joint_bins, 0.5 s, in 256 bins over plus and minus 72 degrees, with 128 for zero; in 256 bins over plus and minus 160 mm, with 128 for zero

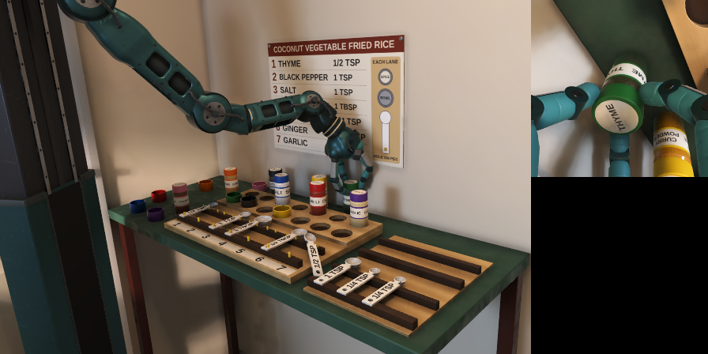R joints -42 35 58 -29 -54 -125, 534 369 85, 11 18 -98, -99 1 -11, 37, tips 0 -27 152, 24 14 152, -22 13 152. Torso joints 811. Base. Camera 703 -850 479, -30 91 -28, 95 29 -7

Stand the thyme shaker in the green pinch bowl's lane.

121 118 166 131 98 117 37 128 128 128 128 128 128 128 128 128 128 128 128 128
